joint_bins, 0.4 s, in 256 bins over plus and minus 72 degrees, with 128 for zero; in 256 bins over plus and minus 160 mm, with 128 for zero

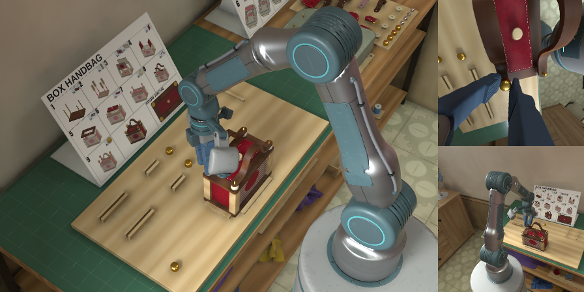R joints -10 21 118 6 50 -65, 443 93 164, -16 5 -99, -94 31 16, 20. Torso joints 176. Camera -260 774 1404, 45 -46 -76, -71 -70 0

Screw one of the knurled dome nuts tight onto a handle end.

131 125 134 140 117 197 0 128
